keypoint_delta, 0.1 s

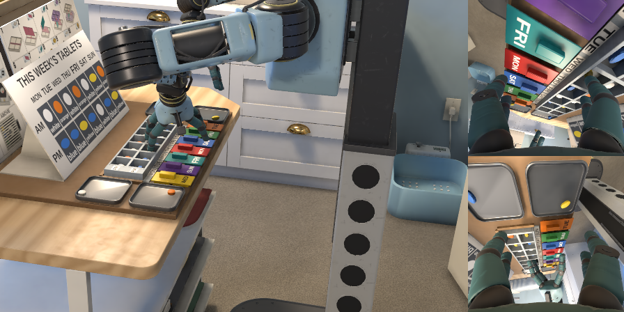R -82 602 1663, 4 89 -46, 97 -14 -19, 112, tips 18 -66 131, 19 66 131, -19 66 131, -19 -66 131. L -111 659 1471, 3 89 46, -96 14 -23, 112, tips 18 66 131, 19 -66 131, -19 -66 131, -19 66 131. Base. Camera 1492, 2 43 90, 100 -3 0

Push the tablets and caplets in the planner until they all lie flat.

R500500500499500500500500500t500501501i500500500 L497500498508501511512501486t500500501i500500500m500500500r500500500 B500500500
